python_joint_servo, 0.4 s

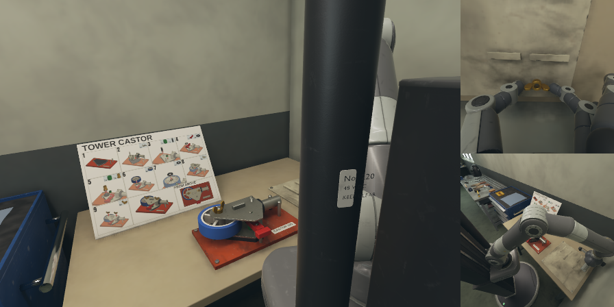R joints 22 37 2 85 -18 66 -61, 645 -220 26, 3 1 -100, 92 38 3, 45, tips 0 -36 176, 30 119 162, 0 32 177, -30 116 164. Torso joints 679. Base. Camera -244 256 435, 95 -7 -31, -9 -99 -6
arm.servo_j([0.386, 0.652, 0.027, 1.490, -0.308, 1.145, -1.072])
arm.gripper.move(0.045)
arm.move_thumb(0.000, -0.036, 0.176)
arm.move_index(0.030, 0.119, 0.162)
arm.move_middle(0.000, 0.032, 0.177)
arm.move_ring(-0.030, 0.116, 0.164)
torso.move(0.679)
base.move(0.000, 0.000, 0.000)

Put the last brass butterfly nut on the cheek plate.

arm.servo_j([0.373, 0.581, 0.021, 1.489, -0.332, 1.230, -1.075])
arm.gripper.move(0.030)
arm.move_thumb(0.000, -0.029, 0.174)
arm.move_index(0.030, 0.107, 0.171)
arm.move_middle(0.000, 0.022, 0.175)
arm.move_ring(-0.030, 0.109, 0.170)
